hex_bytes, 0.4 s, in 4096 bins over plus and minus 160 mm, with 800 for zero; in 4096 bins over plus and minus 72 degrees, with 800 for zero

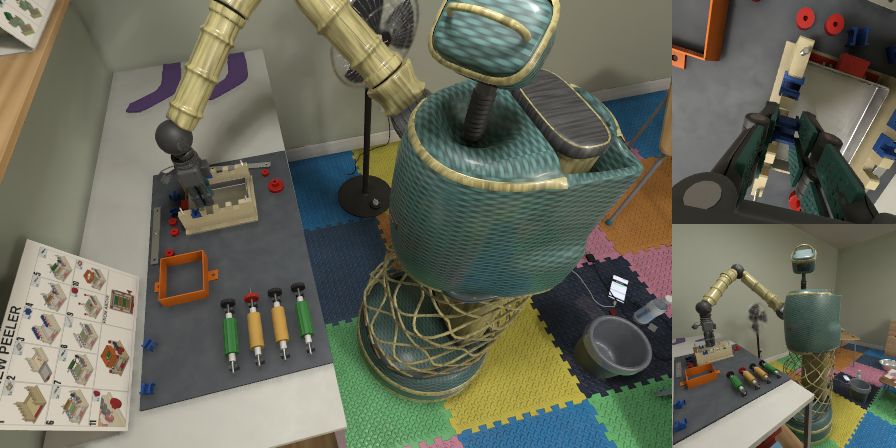R -425 870 744, 0 100 0, -24 0 97, 23. Base. Camera 1012, -3 81 59, 100 4 0

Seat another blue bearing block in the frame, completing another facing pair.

7E77E48717F780480CE51800800800
